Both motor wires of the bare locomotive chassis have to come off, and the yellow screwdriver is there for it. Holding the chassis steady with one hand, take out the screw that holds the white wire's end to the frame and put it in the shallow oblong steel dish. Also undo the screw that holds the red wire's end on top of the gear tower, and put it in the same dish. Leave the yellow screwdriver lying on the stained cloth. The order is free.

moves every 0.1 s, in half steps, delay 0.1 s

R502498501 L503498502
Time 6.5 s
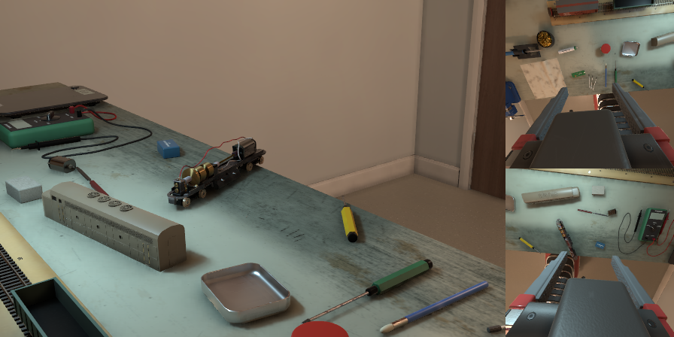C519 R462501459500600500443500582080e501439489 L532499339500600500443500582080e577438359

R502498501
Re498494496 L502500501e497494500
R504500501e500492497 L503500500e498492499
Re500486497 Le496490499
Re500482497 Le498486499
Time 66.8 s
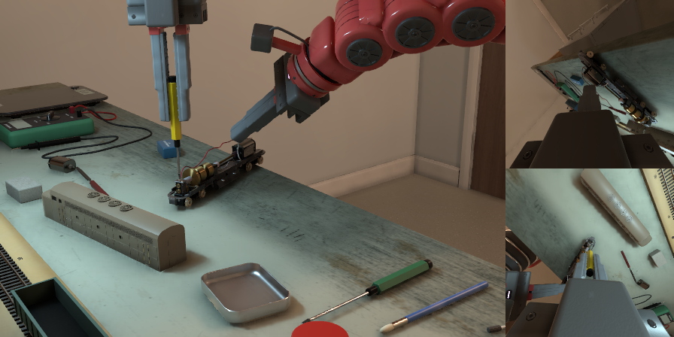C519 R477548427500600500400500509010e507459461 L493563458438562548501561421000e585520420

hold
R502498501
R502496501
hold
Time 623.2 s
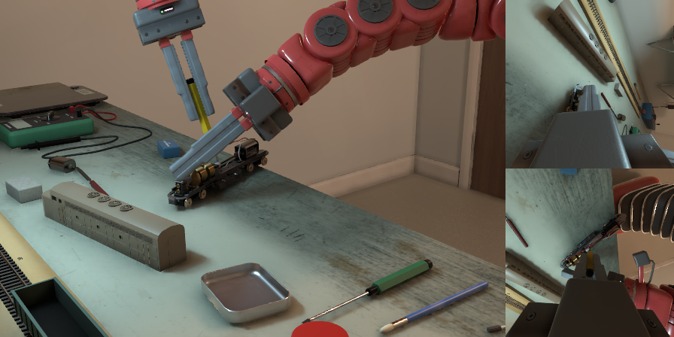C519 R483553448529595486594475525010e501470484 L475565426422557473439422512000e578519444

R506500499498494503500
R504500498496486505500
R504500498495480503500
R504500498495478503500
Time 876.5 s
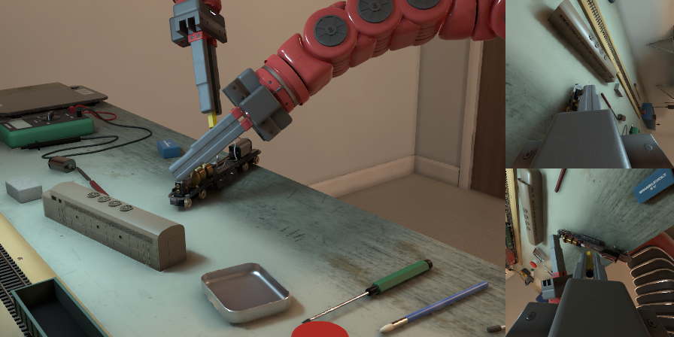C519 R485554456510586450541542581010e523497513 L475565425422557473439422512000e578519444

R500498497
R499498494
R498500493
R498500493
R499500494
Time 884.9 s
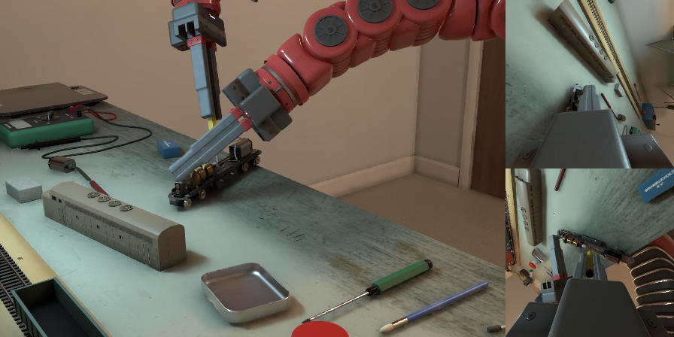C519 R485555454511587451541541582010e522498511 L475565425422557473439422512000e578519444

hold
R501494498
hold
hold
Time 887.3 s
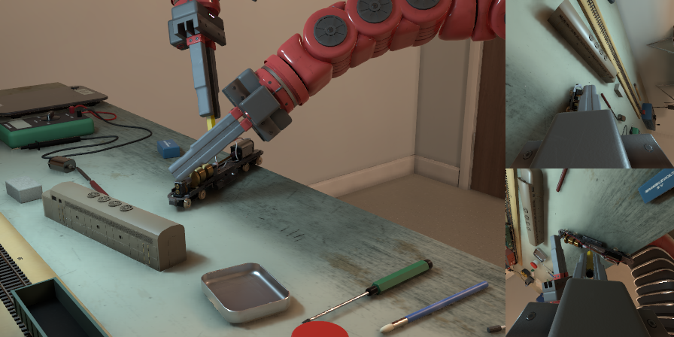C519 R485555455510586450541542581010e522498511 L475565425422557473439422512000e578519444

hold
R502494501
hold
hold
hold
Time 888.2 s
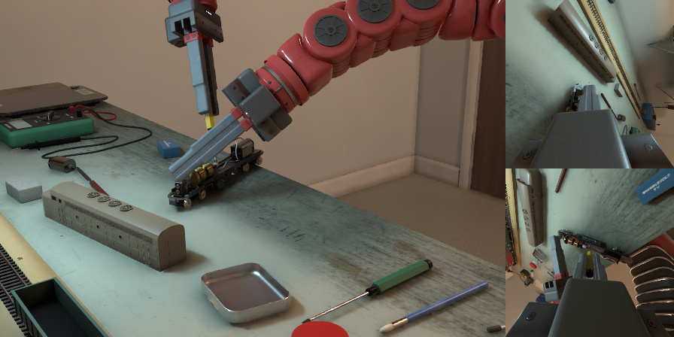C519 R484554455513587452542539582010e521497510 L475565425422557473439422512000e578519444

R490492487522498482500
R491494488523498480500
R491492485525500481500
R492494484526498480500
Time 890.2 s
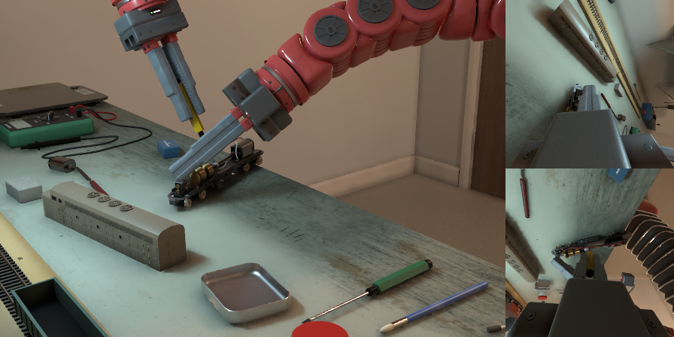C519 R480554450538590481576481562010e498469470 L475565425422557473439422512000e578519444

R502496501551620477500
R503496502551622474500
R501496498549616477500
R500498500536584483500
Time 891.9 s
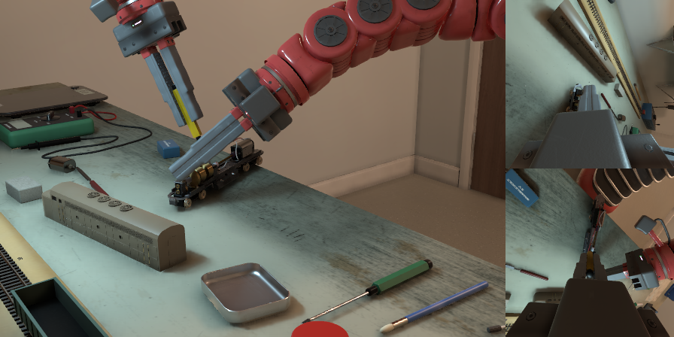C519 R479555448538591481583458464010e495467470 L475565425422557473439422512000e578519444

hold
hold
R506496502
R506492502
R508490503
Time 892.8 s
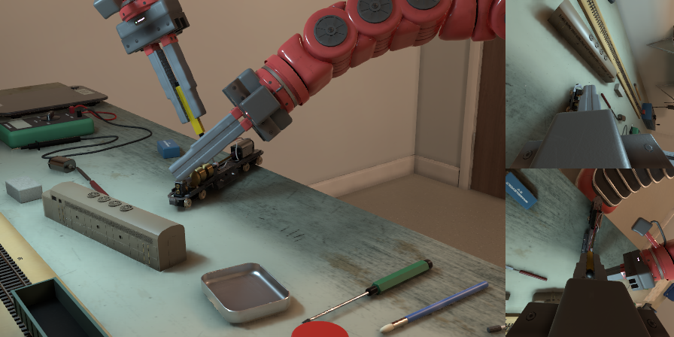C519 R480554449538591481583458464010e495464469 L475565425422557473439422512000e578519444

hold
hold
R504498501
hold
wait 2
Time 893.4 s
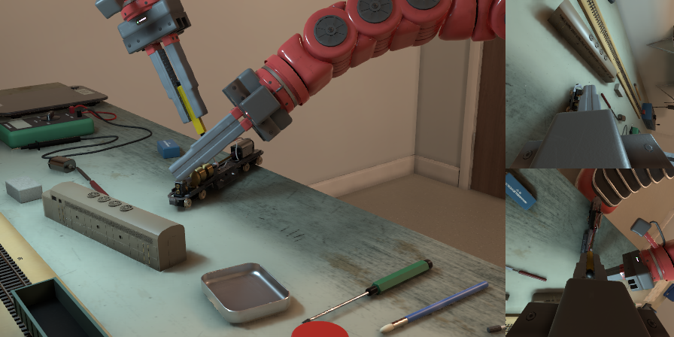C519 R481554449538591481583458464010e495463469 L475565425422557473439422512000e578519444

hold
hold
hold
R504498501
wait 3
R503498500
hold
R503500500
hold
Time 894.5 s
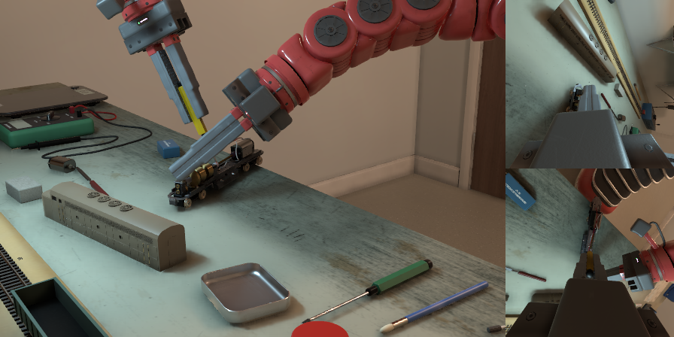C519 R481554449538591481583458464010e495463469 L475565425422557473439422512000e578519444

hold
R503500500
hold
hold
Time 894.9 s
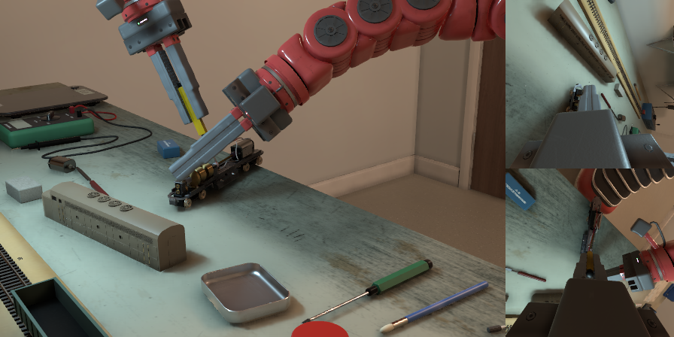C519 R481554449538590481583457464010e495463469 L475565425422557473439422512000e578519444

hold
hold
hold
hold
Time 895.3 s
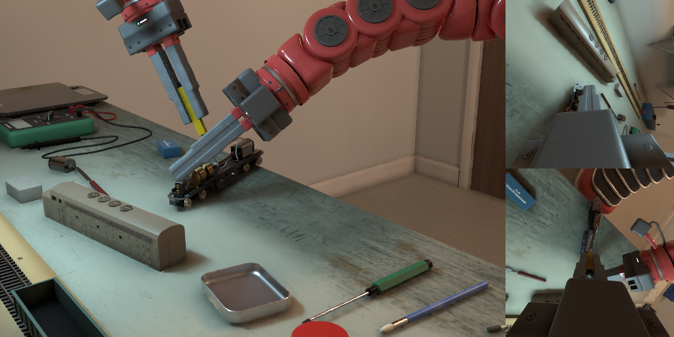C519 R481554449538590481583457464010e495464469 L475565425422557473439422512000e578519444

hold
R500500500
hold
hold
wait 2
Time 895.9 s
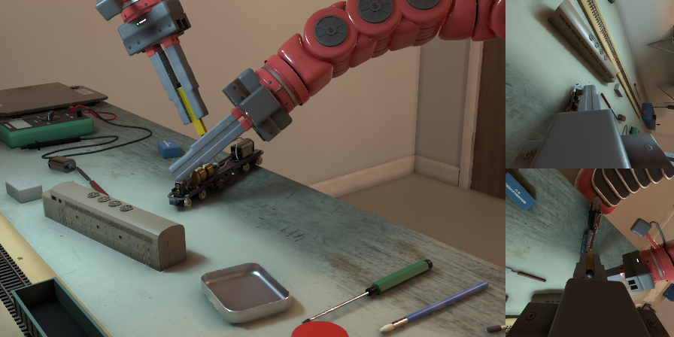C519 R481554449539590481583457464010e495464469 L475565425422557473439422512000e578519444

hold
hold
hold
hold
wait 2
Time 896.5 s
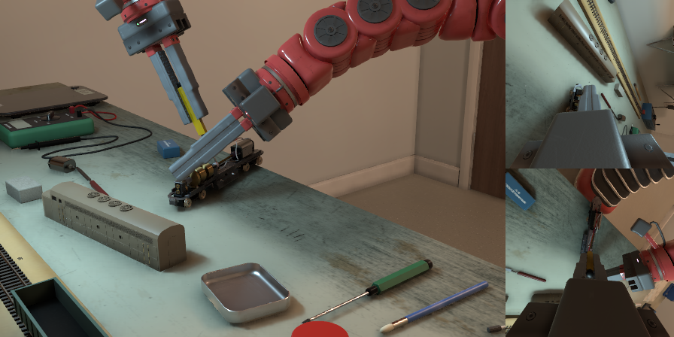C519 R481554449539590481583457464010e495464469 L475565425422557473439422512000e578519444

R502498501
hold
hold
R503498500
hold
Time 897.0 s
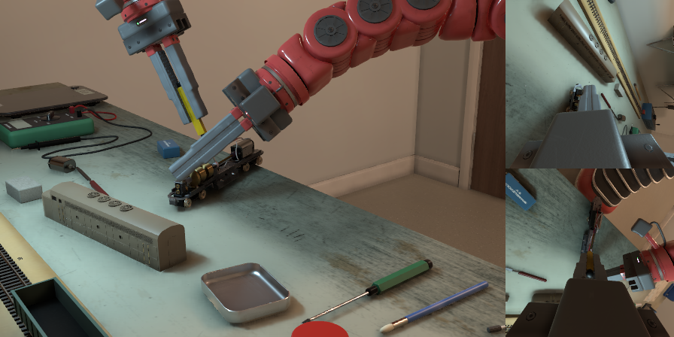C519 R481554449538590481583457464010e495464469 L475565425422557473439422512000e578519444

hold
hold
hold
hold
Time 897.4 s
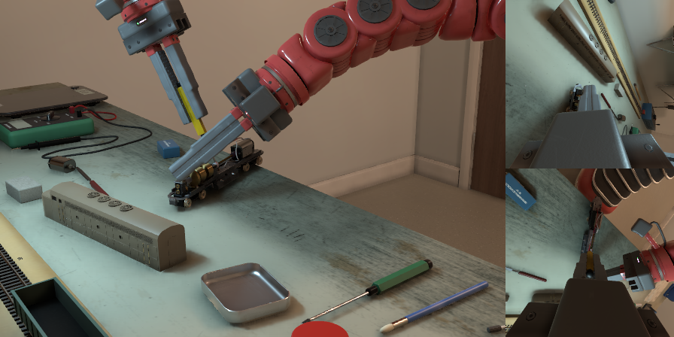C519 R481554449538590481583457464010e495464469 L475565425422557473439422512000e578519444

hold
hold
hold
R504498498
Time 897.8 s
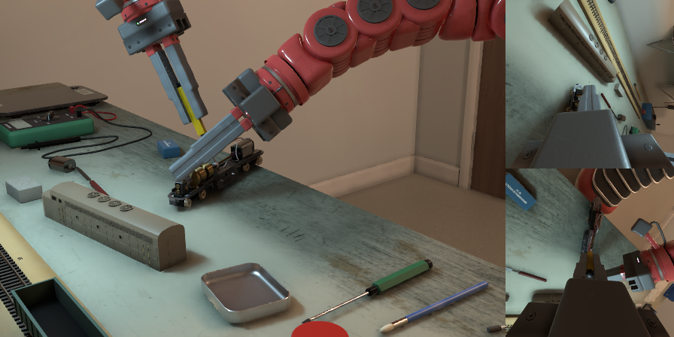C519 R481554449538590481583457464010e495464469 L475565425422557473439422512000e578519444

hold
hold
hold
hold
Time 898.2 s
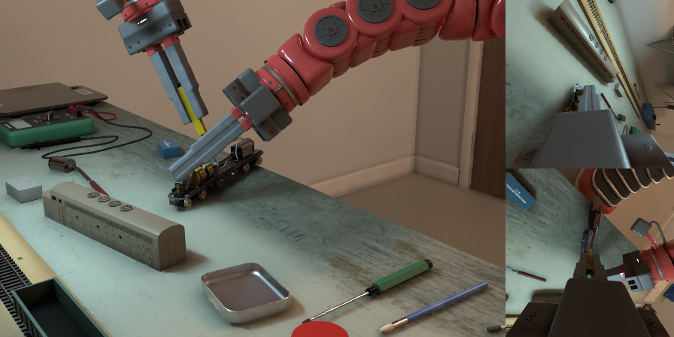C519 R481554449538590481583457464010e495464469 L475565425422557473439422512000e578519444

R502500501491480505500
R502500501483462509500
R504498501484464510500
R502500501491478505500
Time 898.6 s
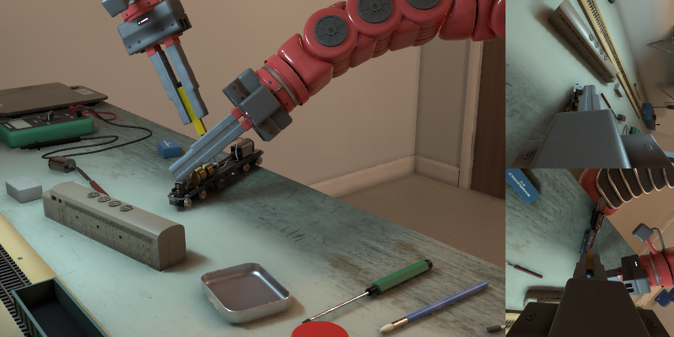C519 R481554449538590480588458479010e495463469 L475565425422557473439422512000e578519444

R503498500498490503500
hold
hold
hold
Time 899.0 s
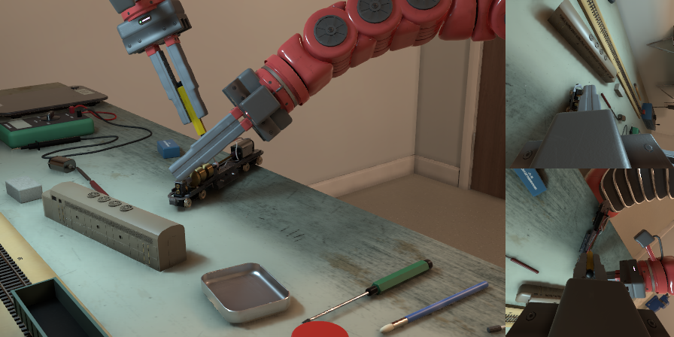C519 R481554449538591481590459483010e495463469 L475565425422557473439422512000e578519444

hold
hold
hold
R503498500491480505500
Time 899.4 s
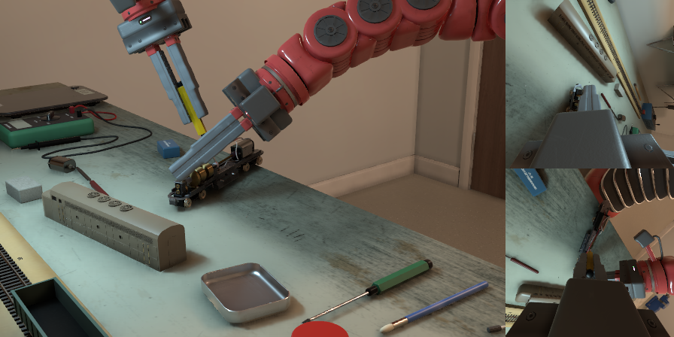C519 R481554449538591481590459483010e495463469 L475565425422557473439422512000e578519444

R503500500484462508500
R503500500484462508500
hold
hold
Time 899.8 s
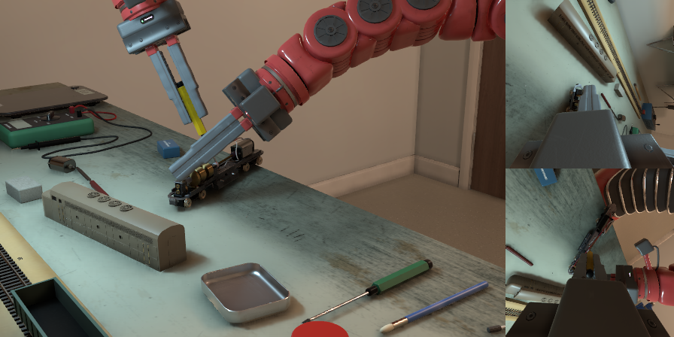C519 R481554449538590481592461501010e495464469 L475565425422557473439422512000e578519444

hold
hold
hold
R503498500491480505500
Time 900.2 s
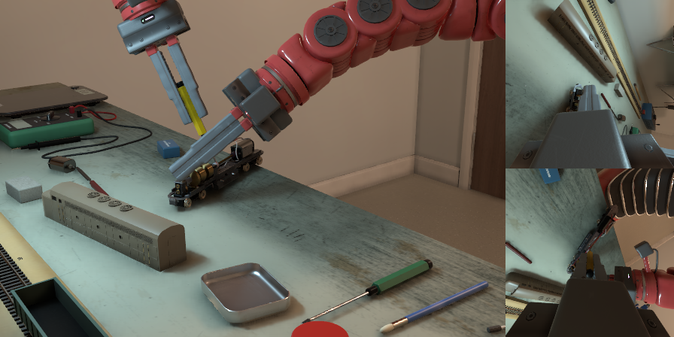C519 R481554449538590481592462504010e495464469 L475565425422557473439422512000e578519444

R504498498484462510500
R504498498484462510500
hold
hold
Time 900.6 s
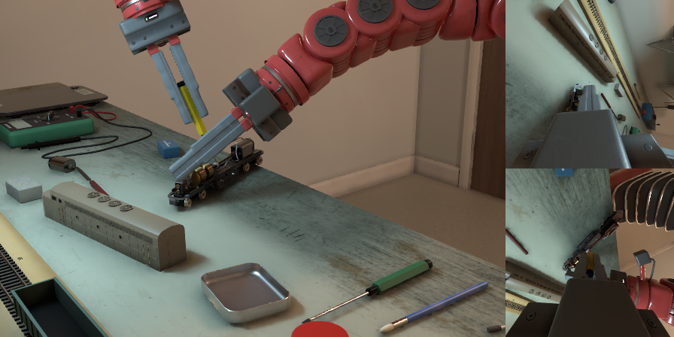C519 R481554449538591481592467522010e495462469 L475565425422557473439422512000e578519444

hold
hold
R501498498500500500500
hold
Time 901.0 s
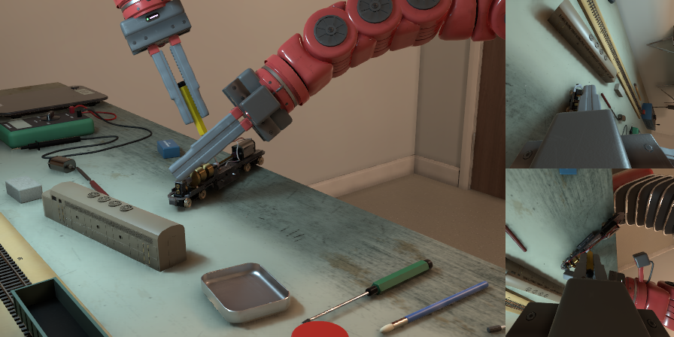C519 R481554449538591481591467524010e495462469 L475565425422557473439422512000e578519444

hold
hold
hold
hold
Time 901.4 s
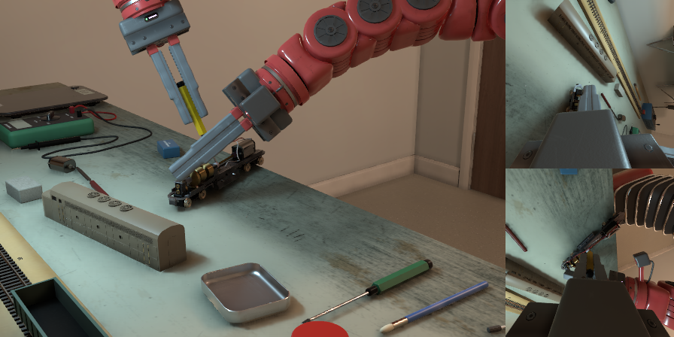C519 R481554449538591481591467524010e495463469 L475565425422557473439422512000e578519444

hold
hold
R502498501
R502496501
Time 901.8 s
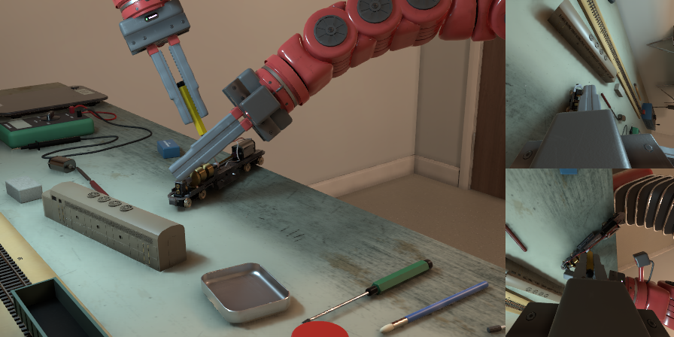C519 R481554449538591481591467524010e495463469 L475565425422557473439422512000e578519444

R499494502
R499492502
hold
hold
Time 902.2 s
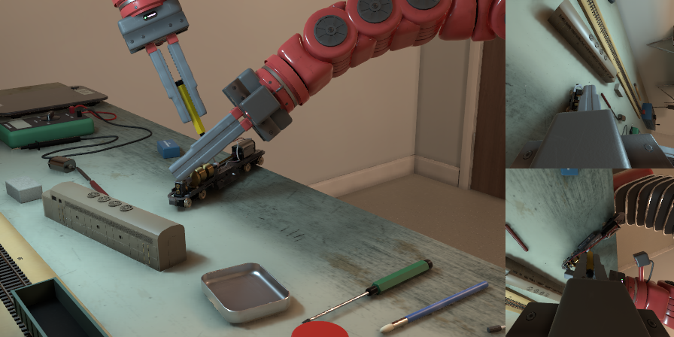C519 R480554449538591481591467524010e495463469 L475565425422557473439422512000e578519444

hold
R502496501
R499496502501506498500
R500496500512530494500
R500496500525560487500
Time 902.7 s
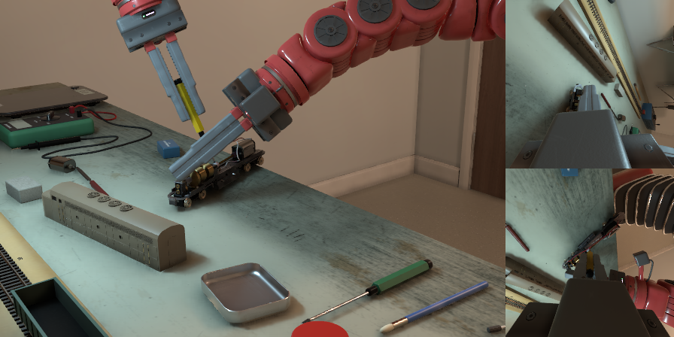C519 R480553449538591481591466522010e495463470 L475565425422557473439422512000e578519444

R503496500535584484500
R502498501538588481500
R503498500528566487500
hold
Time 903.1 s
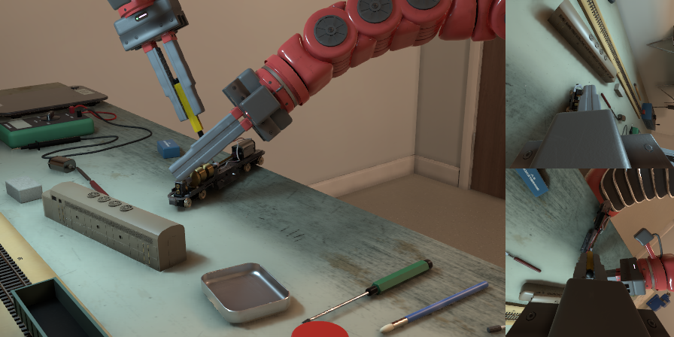C519 R480553449538591481588458476010e495463470 L475565425422557473439422512000e578519444

hold
hold
hold
hold
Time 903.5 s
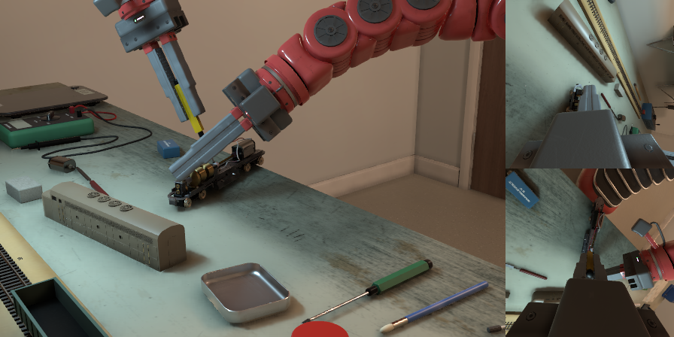C519 R480553449538591481584458466010e495464469 L475565425422557473439422512000e578519444

R502496501500502503500
R506496499502502507500
R507494498504500508500
R510494497504500508500
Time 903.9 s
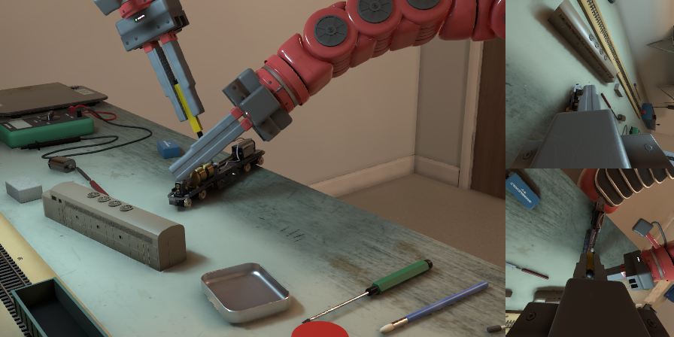C519 R480554449536591481584459464010e495462469 L475565425422557473439422512000e578519444

R507492495505500509500
R507496498505500507500
R507494495505498509500
R507494498504498508500
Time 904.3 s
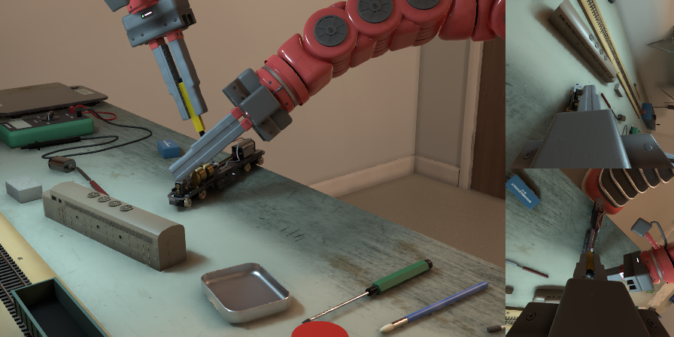C519 R481553449532593484586464464010e496456467 L475565425422557473439422512000e578519444

R505494497
hold
hold
hold
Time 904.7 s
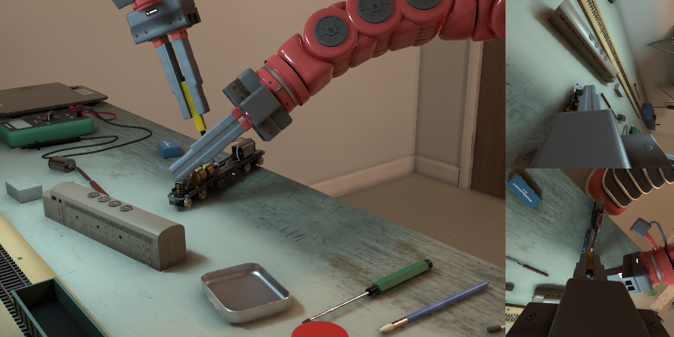C519 R481553448529594485587467464010e497453466 L475565425422557473439422512000e578519444

hold
R503500500
R502502497
R502504497
R504506498
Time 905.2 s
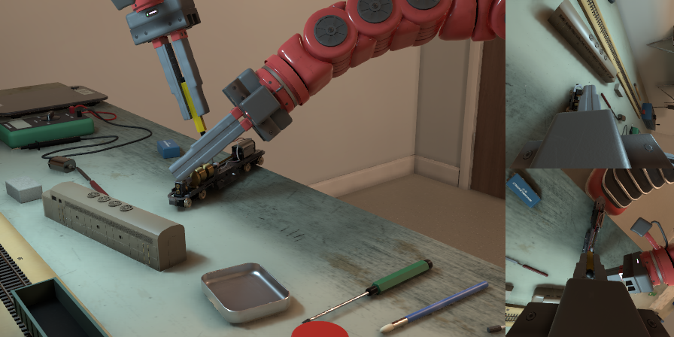C519 R481553448529594485587467464010e497453466 L475565425422557473439422512000e578519444

hold
R503504500
R503502500
hold
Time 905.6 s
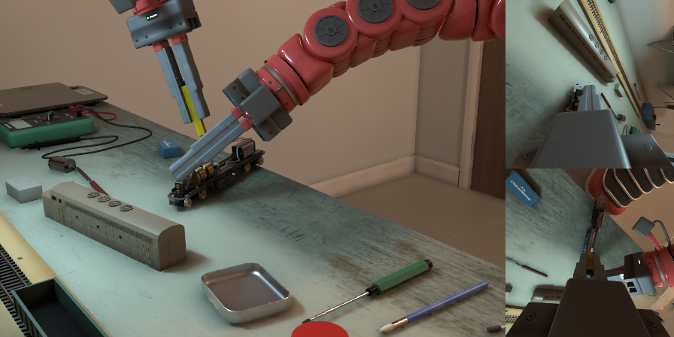C519 R481554448529594485587467464010e497454465 L475565425422557473439422512000e578519444

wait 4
R503500502
hold
hold
R503496502
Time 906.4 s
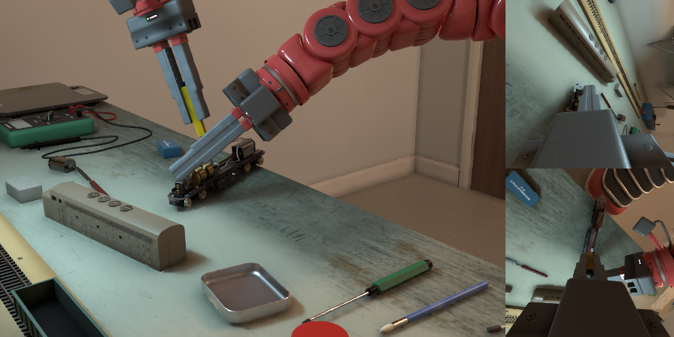C519 R481554448529594485587467464010e497455465 L475565425422557473439422512000e578519444

R506494502
R506492502
R508490503
hold
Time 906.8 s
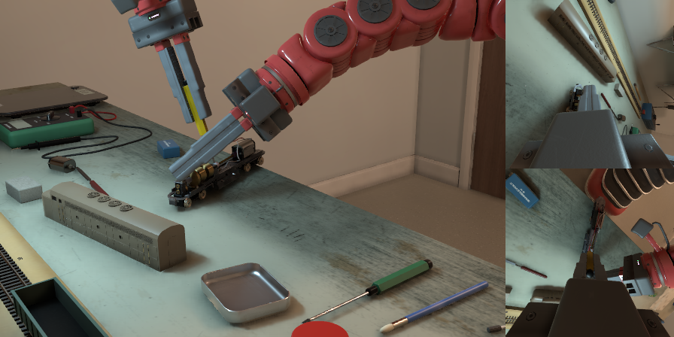C519 R482554448529594485587467464010e497454466 L475565425422557473439422512000e578519444

R504494501
hold
hold
hold
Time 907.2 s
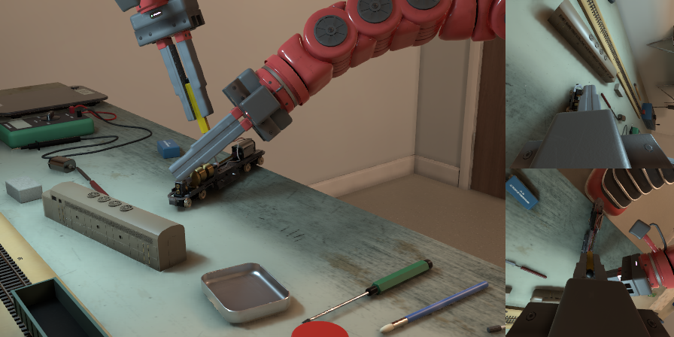C519 R482553449529594485587467464010e497453466 L475565425422557473439422512000e578519444

hold
R501496498
hold
hold
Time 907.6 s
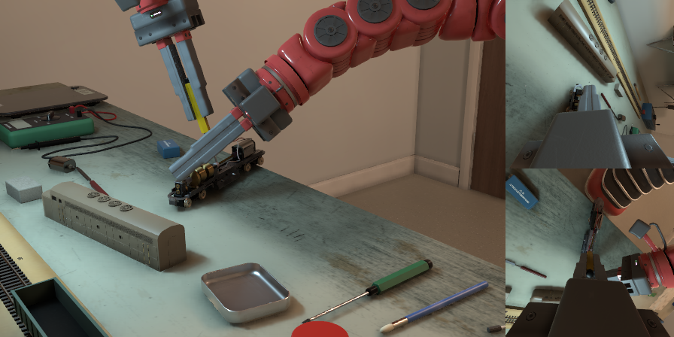C519 R482553448529594485587467464010e497453466 L475565425422557473439422512000e578519444

hold
R501496498
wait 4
R503498500
hold
hold
R503498500
hold
hold
R503498500
hold
hold
R503498500
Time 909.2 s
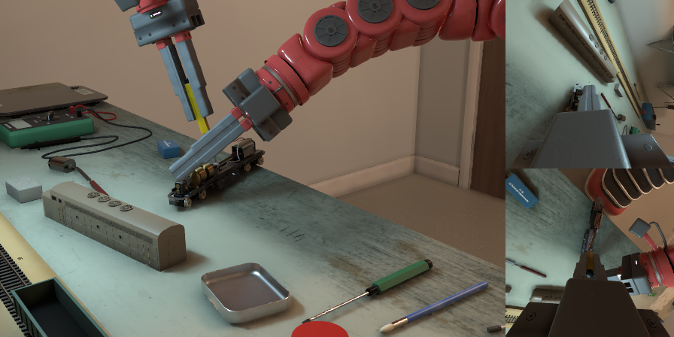C519 R482554448529594485587467464010e497453466 L475565425422557473439422512000e578519444

hold
hold
R503498500
hold
R504500501
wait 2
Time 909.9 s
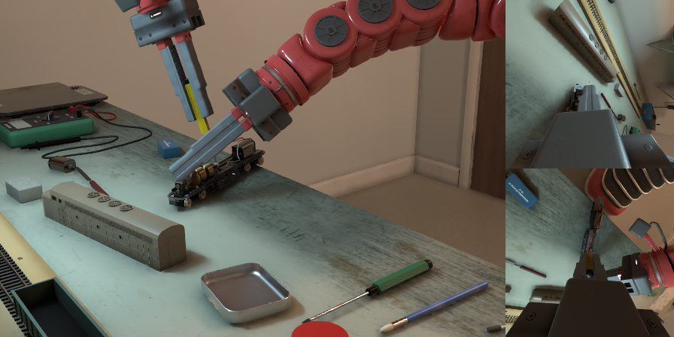C519 R482554448529595485587467464010e497453466 L475565425422557473439422512000e578519444

hold
hold
hold
hold
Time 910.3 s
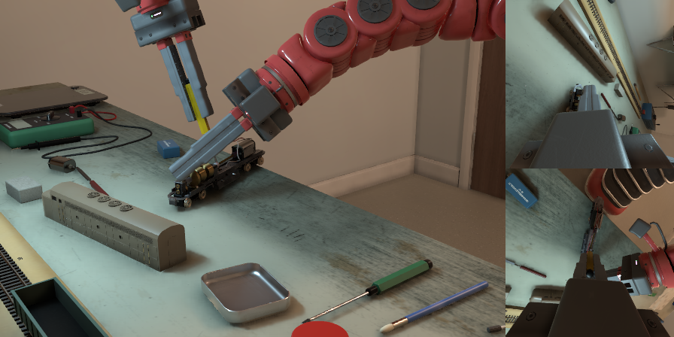C519 R483554448529594485587467464010e497453466 L475565425422557473439422512000e578519444

hold
hold
hold
hold
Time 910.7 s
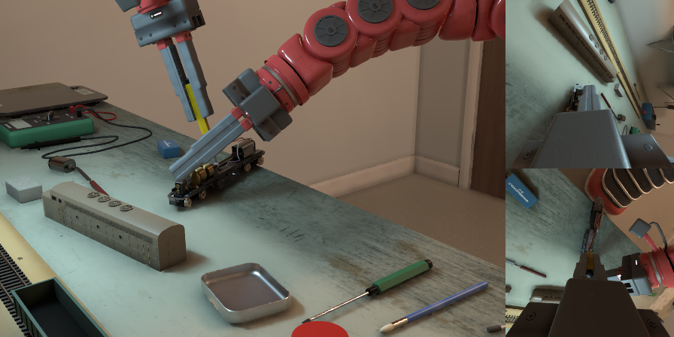C519 R483554448529595485587467464010e497453466 L475565425422557473439422512000e578519444

R506500499495478503500
R504500501488460506500
R504500501488462506500
R504500501493476502500
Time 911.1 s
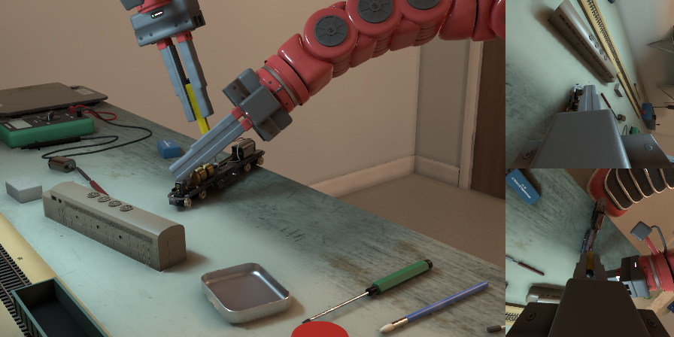C519 R483554448529595485591468473010e497452466 L475565425422557473439422512000e578519444

hold
hold
hold
R506500502492478504500
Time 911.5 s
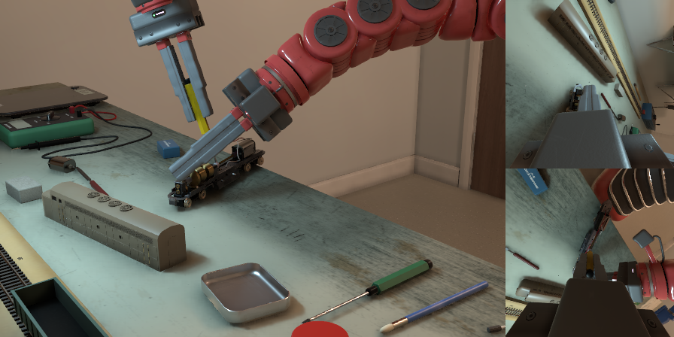C519 R482554448529595485593469483010e496452466 L475565425422557473439422512000e578519444

R504500501488460506500
R506500502488460506500
hold
hold
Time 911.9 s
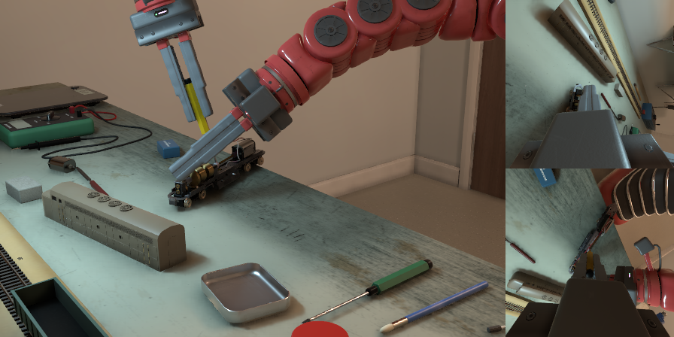C519 R482554448529595485596471499010e496452467 L475565425422557473439422512000e578519444

hold
hold
hold
R507500501495478503500
